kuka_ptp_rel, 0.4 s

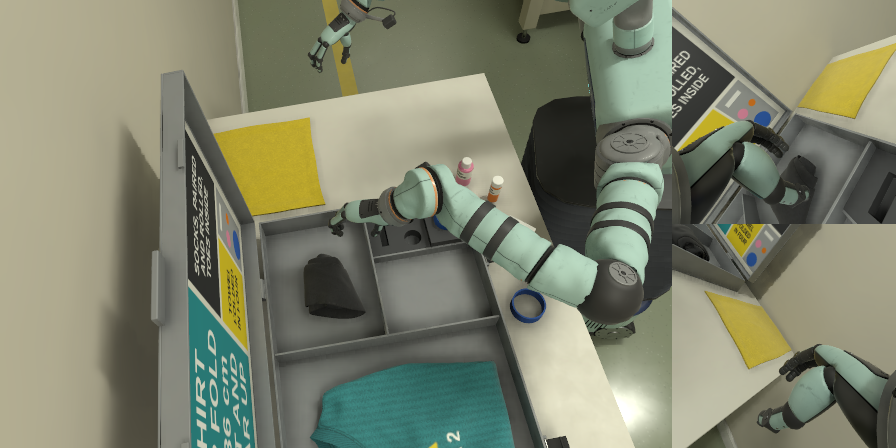R joints 102 55 -63 82 96 -63 35, 708 -90 106, 14 10 -99, 81 57 17, 51, tips 12 7 105, 18 71 105, 3 71 105. L joints 96 100 -66 110 95 -66 62, 606 359 134, 14 0 -99, -99 -1 -14, 49, tips 12 -9 105, 18 -70 105, 4 -70 105. Torso joints 96. Base. Camera 522 856 1024, 12 -49 -86, -99 -11 -7

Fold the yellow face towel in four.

R: PTP_REL {A1 0.01, A2 -0.09, A3 -0.01, A4 -0.14, A5 0.02, A6 0.00, A7 -0.07}
L: PTP_REL {A1 0.31, A2 -2.16, A3 0.37, A4 -0.37, A5 -0.06, A6 -0.41, A7 -0.35}
L: GRIP(49.2)
SET_base({forward 5.1, left -1.0, turn_left 1.33})
